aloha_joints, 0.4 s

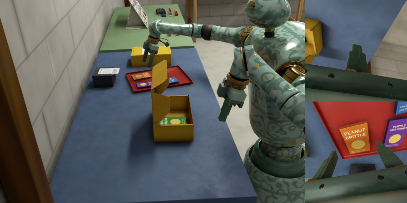R joints 88 64 -61 73 111 -96 18, 629 -489 91, 32 10 -94, -30 95 -1, 83. L joints 129 81 -80 142 149 -125 106, 376 309 213, 26 0 -97, 0 100 0, 0. Torso joints 187. Base. Camera 600 1154 768, 0 -87 -50, -100 2 -5
[2.258, 1.417, -1.401, 2.481, 2.594, -2.174, 1.849, 0.00, 1.527, 1.114, -1.063, 1.271, 1.939, -1.673, 0.307, 0.76, 0.187, 0.000, 0.000, 0.000]

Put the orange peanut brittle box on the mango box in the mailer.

[2.257, 1.417, -1.401, 2.480, 2.593, -2.173, 1.848, 0.00, 1.497, 1.018, -1.065, 1.153, 1.869, -1.602, 0.244, 0.76, 0.187, 0.000, 0.000, 0.000]
